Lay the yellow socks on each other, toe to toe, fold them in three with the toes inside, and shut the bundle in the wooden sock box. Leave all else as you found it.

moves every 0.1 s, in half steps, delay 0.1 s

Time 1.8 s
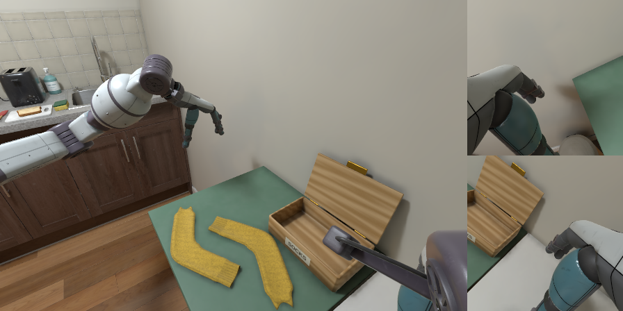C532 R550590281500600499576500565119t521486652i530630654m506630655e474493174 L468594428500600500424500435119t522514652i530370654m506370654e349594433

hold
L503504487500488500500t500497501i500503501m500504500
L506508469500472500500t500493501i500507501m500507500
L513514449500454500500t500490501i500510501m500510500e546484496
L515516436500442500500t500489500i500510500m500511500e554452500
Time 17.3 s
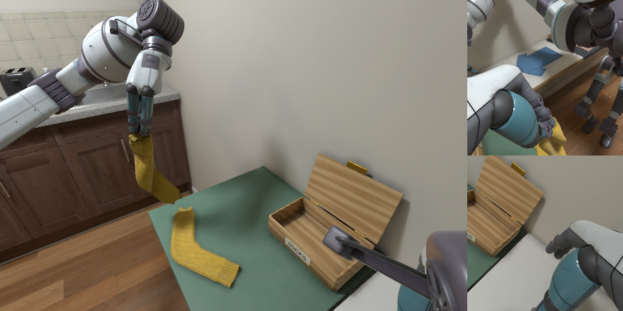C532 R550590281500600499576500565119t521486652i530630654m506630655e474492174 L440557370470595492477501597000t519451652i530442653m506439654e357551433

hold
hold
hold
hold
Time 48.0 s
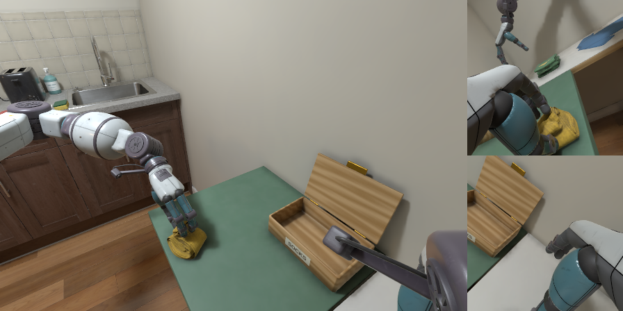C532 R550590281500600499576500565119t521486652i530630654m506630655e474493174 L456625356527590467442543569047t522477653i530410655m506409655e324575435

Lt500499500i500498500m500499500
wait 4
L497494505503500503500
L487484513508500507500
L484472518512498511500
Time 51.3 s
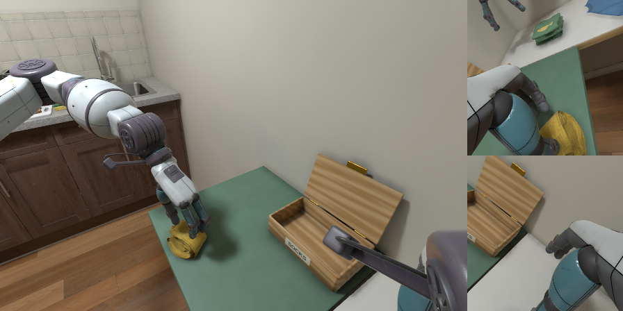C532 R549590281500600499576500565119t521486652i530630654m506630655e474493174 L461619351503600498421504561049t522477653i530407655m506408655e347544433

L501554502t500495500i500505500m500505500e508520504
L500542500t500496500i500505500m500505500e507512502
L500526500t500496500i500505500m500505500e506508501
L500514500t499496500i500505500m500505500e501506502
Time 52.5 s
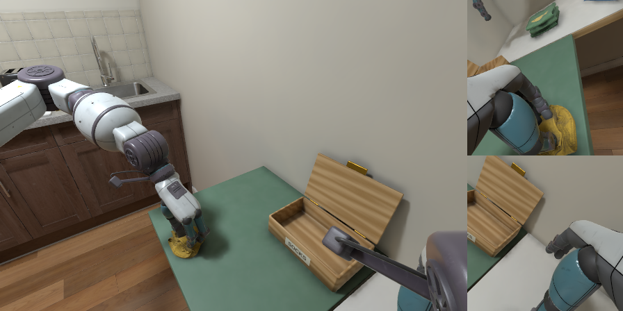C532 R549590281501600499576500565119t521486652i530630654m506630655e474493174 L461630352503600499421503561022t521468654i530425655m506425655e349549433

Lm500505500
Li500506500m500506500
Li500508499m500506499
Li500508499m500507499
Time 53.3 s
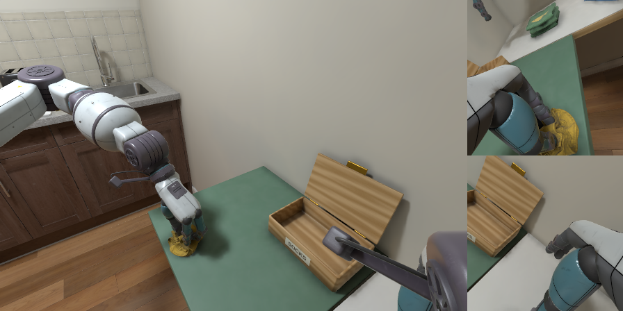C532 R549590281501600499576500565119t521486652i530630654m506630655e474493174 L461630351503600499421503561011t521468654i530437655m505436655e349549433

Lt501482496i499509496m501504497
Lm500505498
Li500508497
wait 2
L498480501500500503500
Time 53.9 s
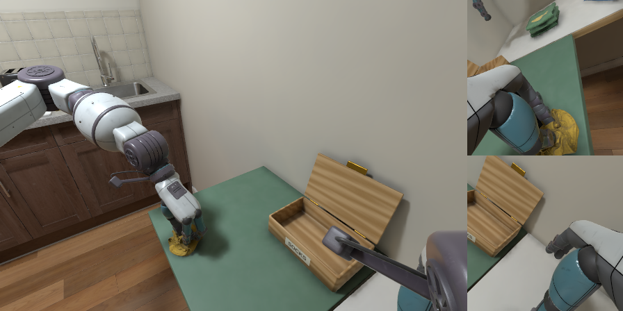C532 R549590281501600499576500565119t521486652i530630654m506630655e474493174 L461630352503600499421503561005t521463653i530439654m505436654e349549433

L500450500
L509422498501502504500i499508497e498462494
L519410498501506504500t501487497e512458490
L539404497500510503500e528458487
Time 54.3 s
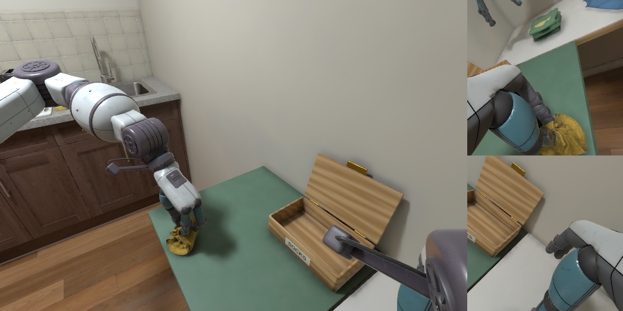C532 R549590281500600499576500565119t521486652i530630654m506630655e474493174 L462619352501600499421501562003t521462653i530439654m506438654e349545433

L553410499500512503500m501503499
L553428499501512502500
L544446498500510500500m500504499
L524472498t501487497
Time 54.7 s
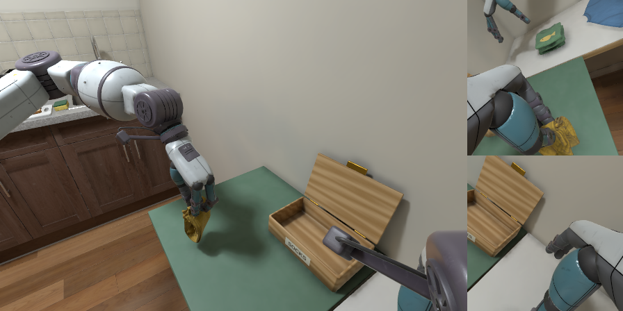C532 R550590281500600499576500565119t521486652i530630654m506630655e474492174 L471602351500600500427500568003t521462653i530439654m506438654e356538430

L508490501
Lt502486497
Lm501504498
hold
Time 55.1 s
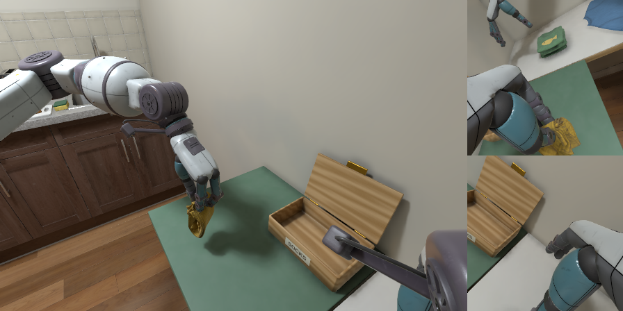C532 R549590281501600499576500565119t521486652i530630654m506630655e474492174 L473600351500600499427501569002t521461653i530439654m505439654e359538430

Lt501486496
hold
hold
hold
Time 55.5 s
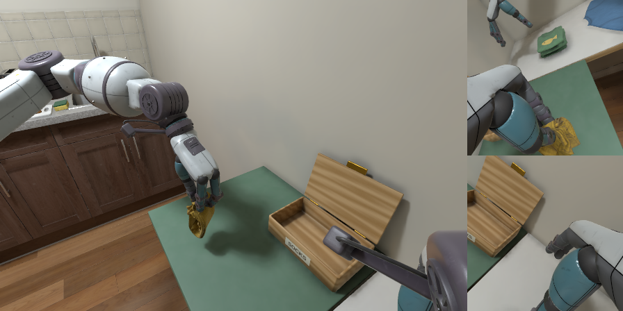C532 R550590281500600499576500565119t521486652i530630654m506630655e474492174 L473600351500600499427501569002t521461654i530438655m506439654e359538430

hold
hold
hold
hold
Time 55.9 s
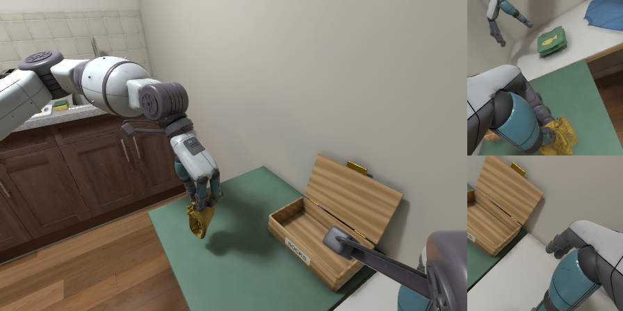C532 R550590281500600499576500565119t521486652i530630654m506630655e474492174 L473600351500600499427501569002t521461654i530438655m506439654e359538430

hold
hold
hold
hold
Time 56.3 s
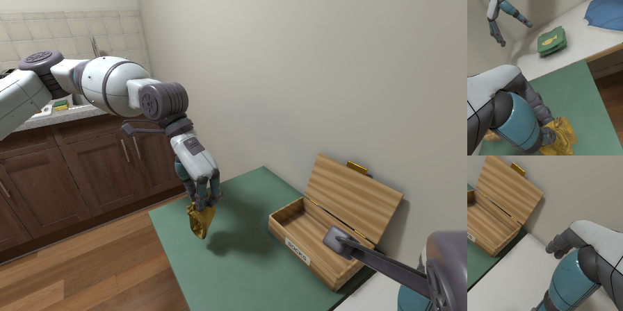C532 R550590281500600499576500565119t521486652i530630654m506630655e474492174 L473600351500600499427501569002t521461654i530438655m506439654e359538430

hold
hold
hold
hold
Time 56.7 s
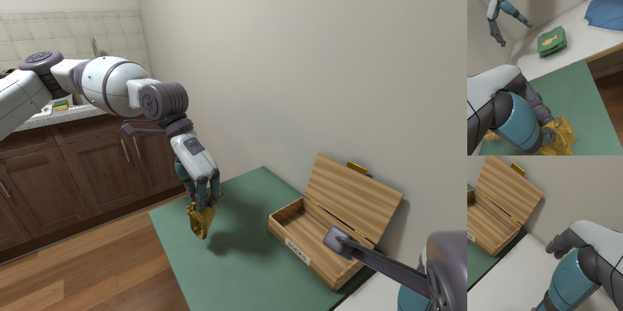C532 R550590281500600499576500565119t521486652i530630654m506630655e474492174 L473600351500600499427501569002t521461654i530438655m506439654e359538430

hold
hold
hold
hold
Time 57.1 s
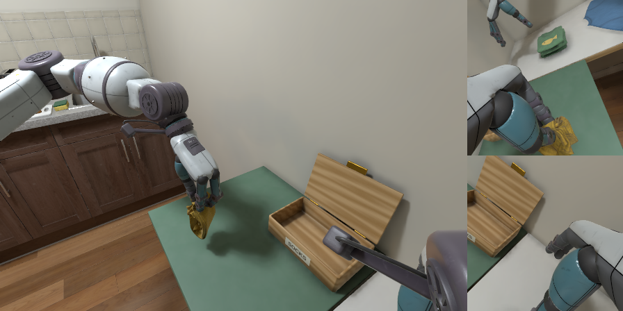C532 R550590281500600499576500565119t521486652i530630654m506630655e474492174 L473600351500600499427501569002t521461654i530438655m506439654e359538430

hold
hold
hold
hold
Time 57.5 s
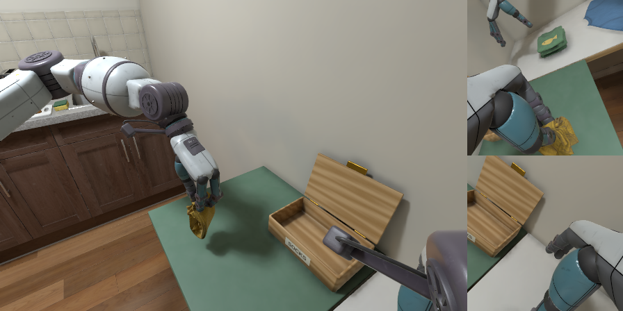C532 R550590281500600499576500565119t521486652i530630654m506630655e474492174 L473600351500600499427501569002t521461654i530438655m506439654e359538430

hold
hold
hold
hold
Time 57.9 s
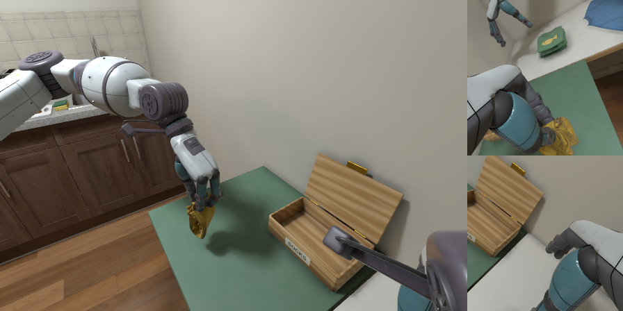C532 R550590281500600499576500565119t521486652i530630654m506630655e474492174 L473600351500600499427501569002t521461654i530438655m506439654e359538430

hold
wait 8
L530492499500504500500
L561484499500508500500e557494485
L591478498501510502500
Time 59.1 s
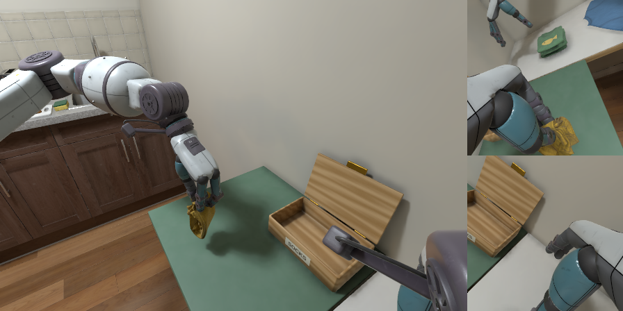C532 R549590281501600499576500565119t521486652i530630654m506630655e474492174 L475600351500600499428501569002t521461654i530438655m506439654e360538429

L604474498503510500500
L610474496502512499500
L610478499502512499500e600506461
L610484499503510497500e594506458
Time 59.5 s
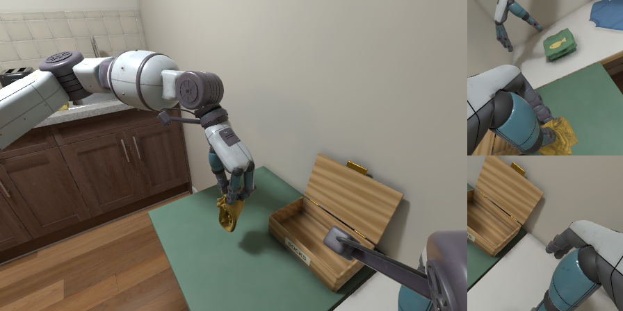C532 R550590281500600499576500565119t521486652i530630654m506630655e474492174 L495595351499600500434500575002t521461654i530438655m506439654e379539424

L611490498503510495500e593508453
L611500498503510495500e594518450
L612502499505510493500e594520445
L611508498505508493500e589520441
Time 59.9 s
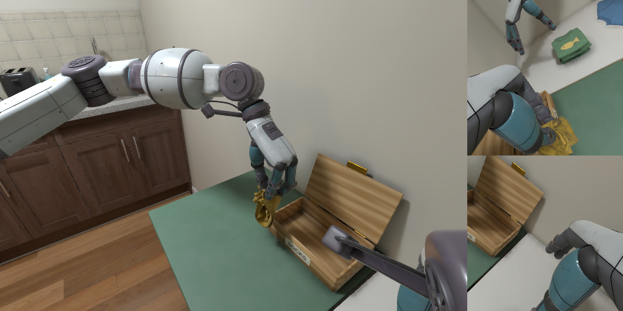C532 R549590281501600499576500565119t521486652i530630654m506630655e474493174 L517592351501600501440500580002t521461654i530438655m506439654e399541414

L607512499505508493500e586524438
L585530501505506493500e569528449
L558554499503506495500e548540467
L531570501e523536487
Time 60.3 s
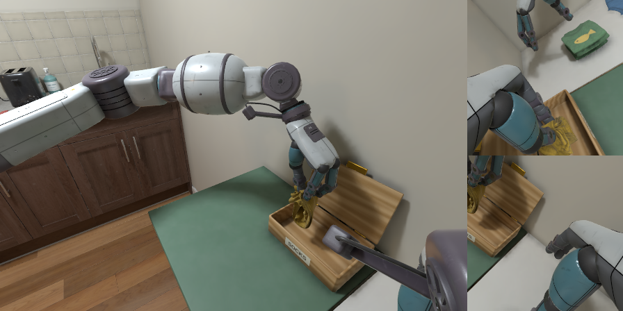C532 R550590281501600499576500565119t521486652i530630654m506630655e474492174 L538595350504600503445500583002t521461654i530438655m506439654e416546402

L511574501
L500574500
L499564498
L503556497
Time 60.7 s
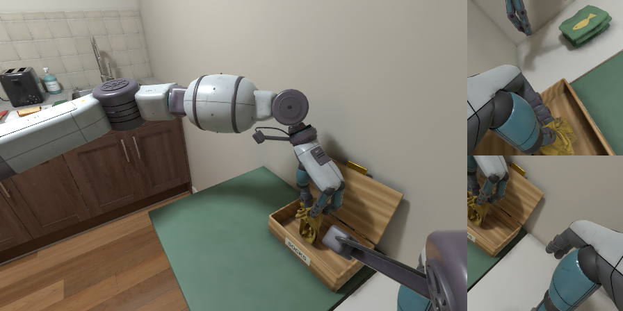C532 R549590281500600499576500565119t521486652i530630654m506630655e474492174 L542610350505600504446500584002t522461654i530438655m506439654e420555401

L503552497e503522500
L502552496e504520499
L502550496e506518498
L502550496e506526498
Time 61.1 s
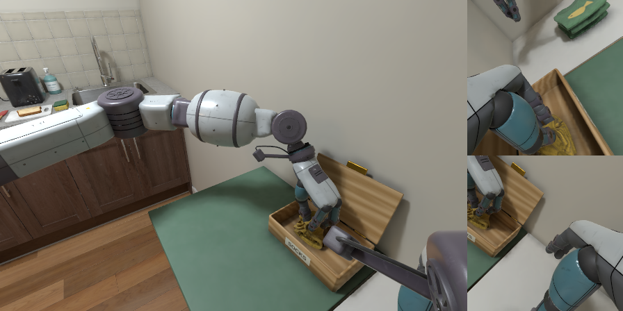C532 R550590281500600499576500565119t521486652i530630654m506630655e474493174 L543621350506600504446500584002t522461654i530438655m506439654e420560401

L503544497
L502530499
L500512500
hold
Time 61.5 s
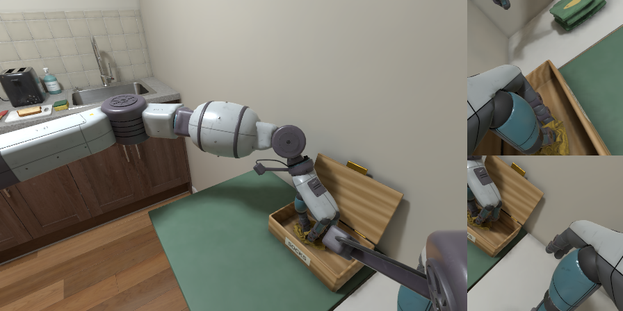C532 R549590281501600499576500565119t521486652i530630654m506630655e474493174 L543628349506600504446500584002t522461653i530439655m506440654e421564401

hold
L501502502
hold
hold
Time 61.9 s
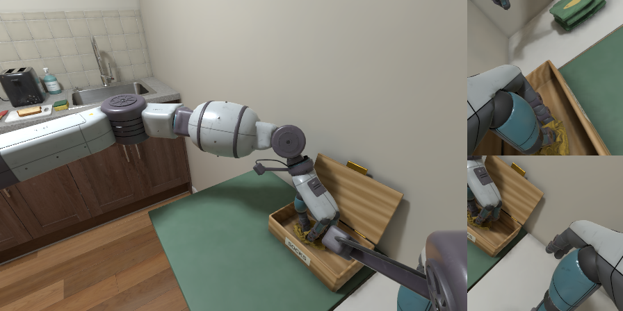C532 R549590281501600499576500565119t521486652i530630654m506630655e474493174 L543628349506600504446500584002t522461653i530439655m506440654e421564401

hold
hold
L500502500
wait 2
L501502502
hold
L500504500t501488497i500506498m500501500
L500510500t500500499i500491502m499486502
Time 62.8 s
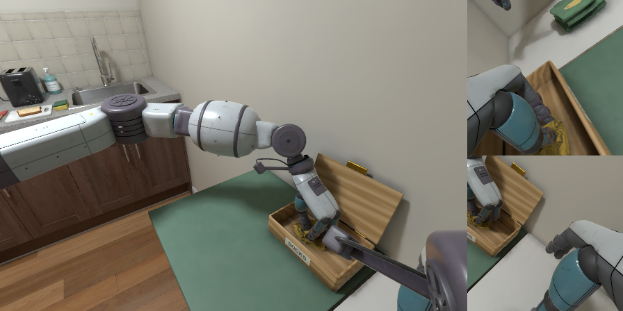C532 R549590281501600499576500565119t521486652i530630654m506630655e474493174 L543628349506600504446500584002t522461653i530439655m506439654e421564401

L498512501t500515500i500472502m499470502
Lt500521500i500469500m500464502
Lt500523500i500467497m501471499
Lt500518499i500476495m501479498
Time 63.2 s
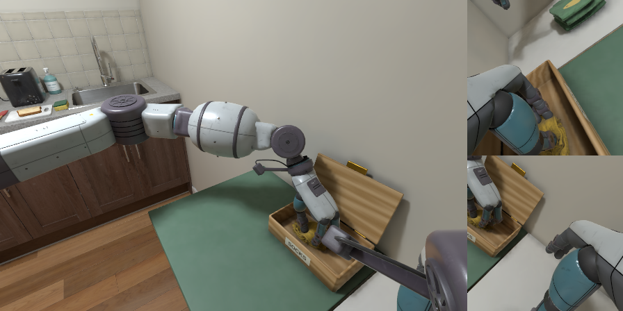C532 R549590281501600499576500565119t521486652i530630654m506630655e474493174 L543628349506600504446500584034t521471653i530418657m505415655e421565401

Lt500513499i500482496m501487497
Li500496500m500497500
Li500505502m499505501
Lt500501500
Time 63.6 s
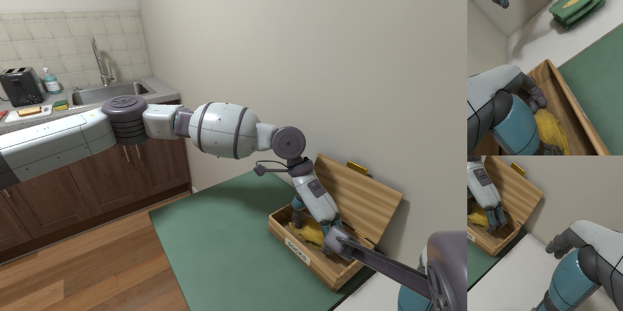C532 R550590281500600499576500565119t521486652i530630654m506630655e474493174 L543629349506600504446500584074t521488652i530394652m507395653e421565401

Lt500499500i500502501m500499500
Lt500490500i500503500m500499500
Lt501485500i500505500m501500500
Lt501484500i500507500m500503500
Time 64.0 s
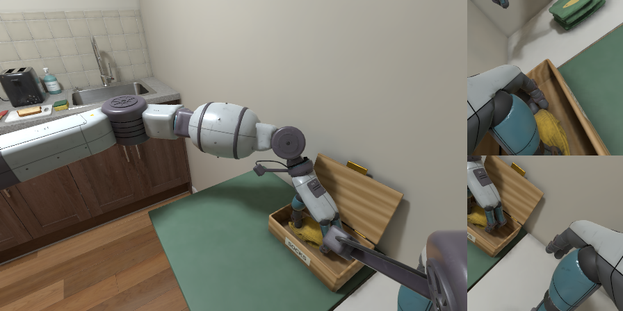C532 R550590281500600499576500565119t521486652i530630654m506630655e474493174 L543629349506600504446500584068t521488652i530400654m506398654e421565401

Lt501488500i500506500m500504500
Li500505500m500504500
L502500499t500497500m500504500
Lm500503500
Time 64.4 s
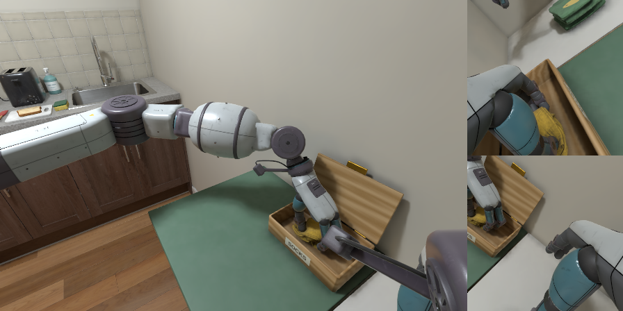C532 R549590281500600499576500565119t521486652i530630654m506630655e474493174 L543629349506600504446500584048t522473653i530408654m506402654e421565401

L499492498m500503500
L493472495t499500500
L491452492
L488438489t500501500e491460505
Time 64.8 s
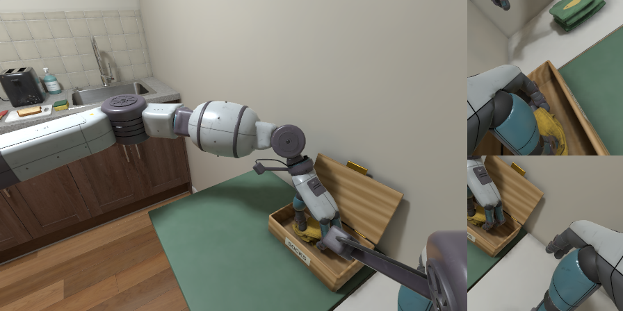C532 R550590281500600499576500565119t521486652i530630654m506630655e474493174 L543627349506600504446500584045t522473653i530409654m506405654e420564401

L487434487e494454502
L487434487t500506500i500496500m500499500
L487440487t500509500i500493500m500496500
L490448490
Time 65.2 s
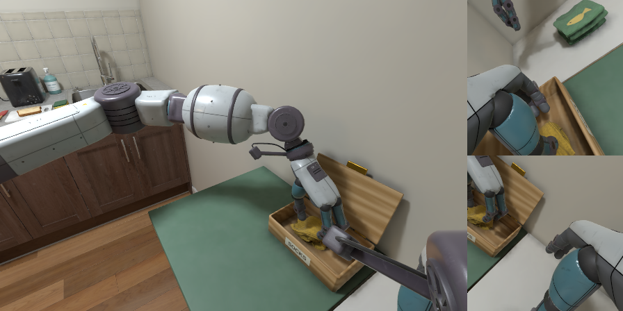C532 R549590281500600499576500565119t521486652i530630654m506630655e474493174 L540614346506600504446500584047t521474653i530409654m506406654e419556402

L493464495
L497482497
hold
hold
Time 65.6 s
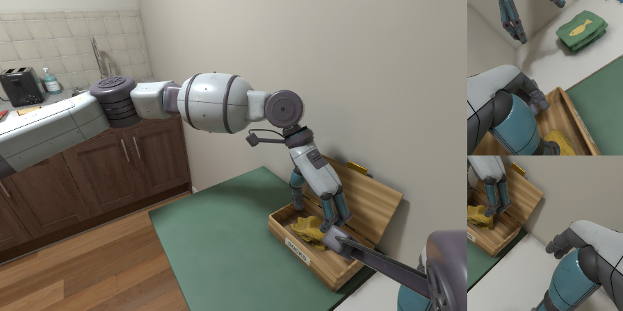C532 R549590281500600499576500565119t521486652i530630654m506630655e474493174 L539606345506600504445500584059t521482653i530402654m506402654e418552403

L500500500
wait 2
L504490505497482490500t500498500e474480519
L508478509491464479500t500495500i500504500m500504500e452468536
L508464514486452470500t500492500i500507500m500507500e434456545
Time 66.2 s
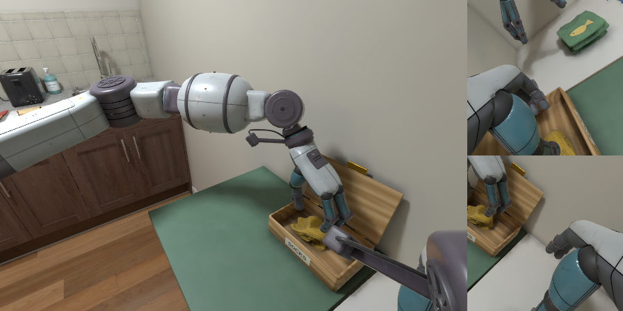C532 R550590281500600499576500565119t521486652i530630654m506630655e474493174 L539606345508600504442501582059t521482653i530402654m506402654e416551404

L507466512485448466500t500490500i500510500m500510500e430440538
L508466509486456467500t500490500i500511500m500511500e445420518
L505476503489466473500t500502500i500499500m500499500e461424503
L505482503491474479500t500498500i500501500m499500500
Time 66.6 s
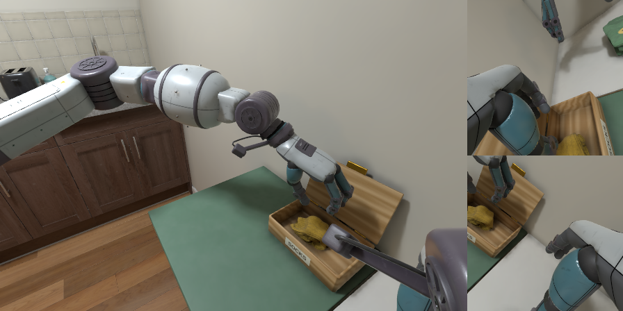C532 R549590282500600499576500565119t521486652i530630654m506630655e474493174 L542599348528596501421522558039t521472653i530412654m506412654e404539410

L503486503492476483500t500501500i500501500m500502500e479448494
L503484503493478485500t500497500e485484504
L503486503492476483500t500497500i500504500m500504500e487542526
L505486503492472481500t500496500i500504500m500504500e491596540
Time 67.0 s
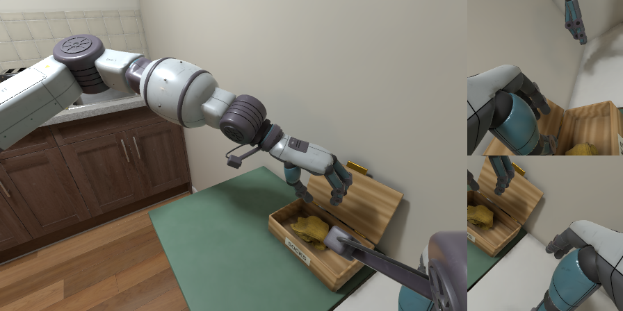C532 R550590281500600499576500565119t521486652i530630654m506630655e474493174 L543595348539592502416535541037t521471653i530414654m506414654e400529409

Re498498501 L509482508491468479500e494616541
L509482508492466478500t500501500i500499500m500499500e500612528
L512476508490458472500t500497500i500502500m500501500e510610515
L515470509487448464500t500500501i500501500e527616499
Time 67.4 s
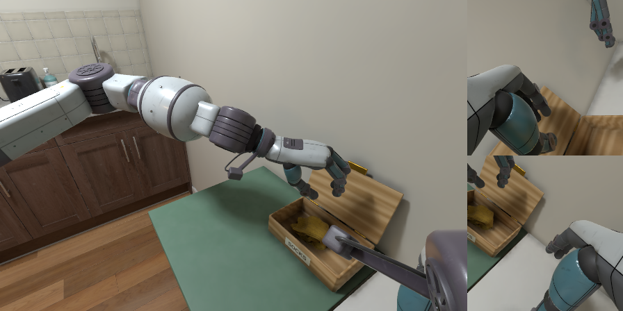C532 R550590281500600499576500565119t521486652i530630654m506630655e474492174 L545592349551586505415548521030t522468653i530417654m506417654e399548416

L523468512487440459500t500499500i500501500m500501500e543610480
L532472518489436458500t500495499i500503500m500502500e563594460
L543480522494442461500t500499500i500499500m500500501e571568448
L551496525502452470500i500499500e570550444
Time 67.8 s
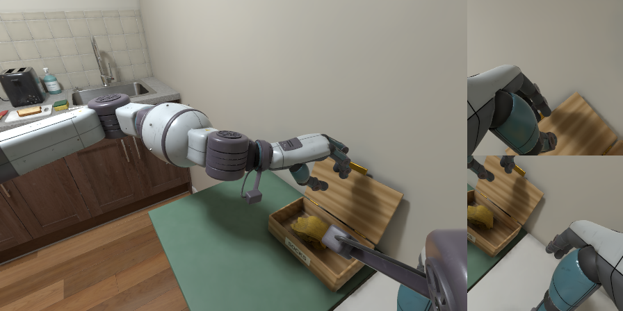C532 R549590281501600499576500565119t521486652i530630654m506630655e474492174 L550584353566572521430569485028t522467653i530419654m506418654e406568413

L553500527508462478500m500499500e563534444
L548504525507470484500e554524449
L532506518507480489500e536512466
L516506510
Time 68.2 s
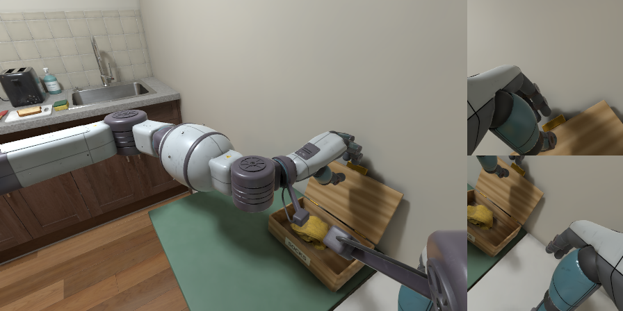C532 R550590281501600499576500565119t521486652i530630654m506630655e474492174 L560583359569560540449580469028t521466653i530418654m506418655e418576403

L503500503502496499500
hold
hold
L503504500
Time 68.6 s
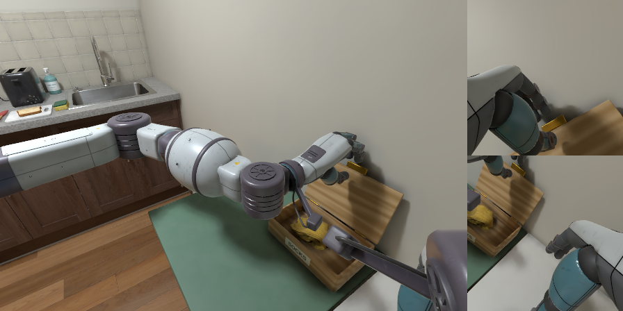C532 R549590281501600499576500565119t521486652i530630654m506630655e474492174 L562583360569558544452582468028t521466653i530418654m506418654e421577401

L507504502503500500500
L508504504
L509502505
L508502504
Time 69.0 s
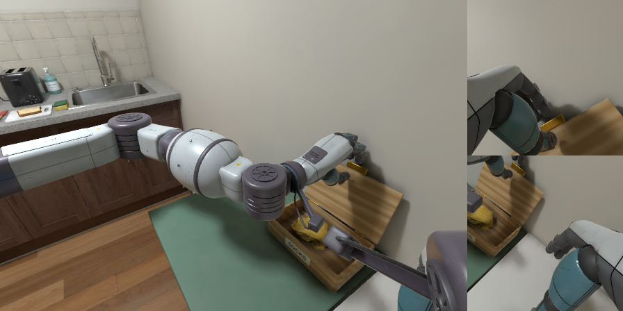C532 R550590281500600499576500565119t521486652i530630654m506630655e474492174 L563584360569557545452582469028t521466653i530418654m506418654e421577401

L508502504
L507504505
L505506503
L501508502
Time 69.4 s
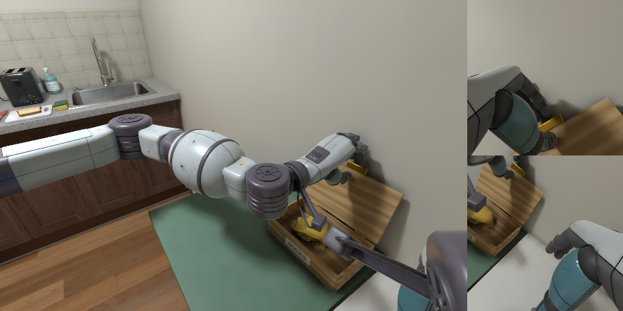C532 R550590281500600499576500565119t521486652i530630654m506630655e474492174 L564584361569557545452582469028t521466653i530418654m506418654e422578400

L500510500
L500510500
L500510500
L500510500e500498500
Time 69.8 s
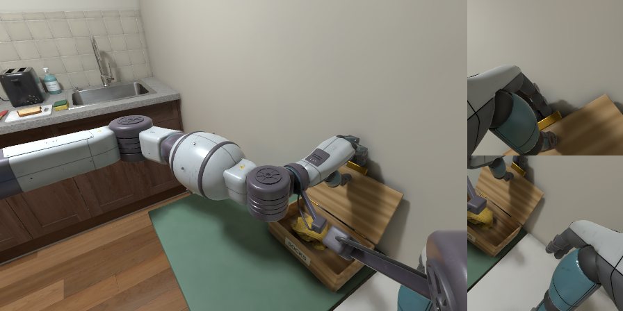C532 R550590281500600499576500565119t521486652i530630654m506630655e474492174 L565586361569557545452582469028t521466653i530418654m506418654e422579400

L500514500
L501498502i500502500
hold
Li500503500m500503499
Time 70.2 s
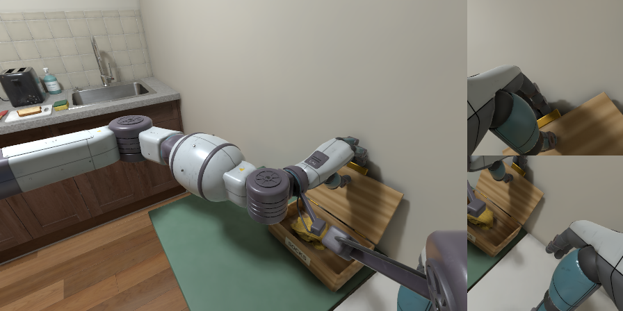C532 R549590281501600499576500565119t521486652i530630654m506630655e474492174 L564587361569557545452582469031t521466653i530416655m506415655e422579400

Lm500501500
Lm500501500
hold
L500502500
L500506500
L495506497m500502500
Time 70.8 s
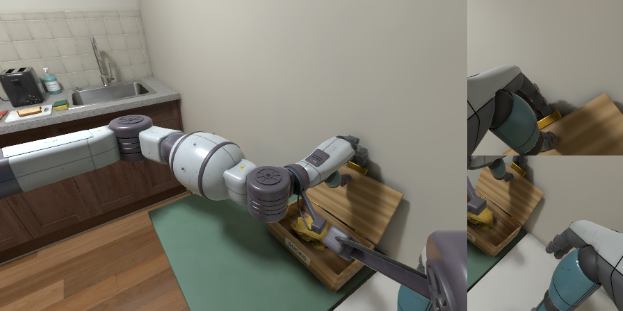C532 R549590281500600499576500565119t521486652i530630654m506630655e474492174 L565586361569557545452582469029t521467653i530417655m506417655e422578400

L487504493
L475500484i500503499
L463500476m500503499
L452502466
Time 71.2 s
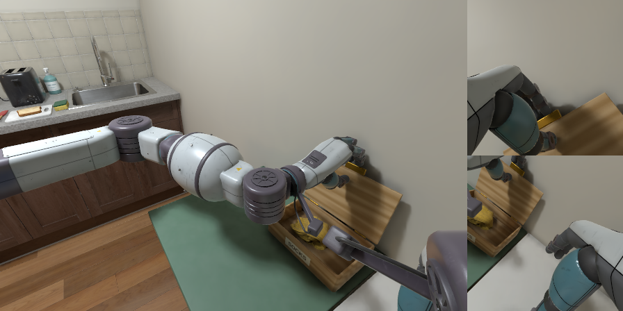C532 R549590281500600499576500565119t521486652i530630654m506630655e474492174 L562586360569557545452582469030t521467653i530416655m506416655e421579401

L444506463500500500500i500504499m500504498e491508508
L439512459502498496500e491508508
L439516459507498492500i500504499e491510508
L444518463507500489500m501503499e492516506
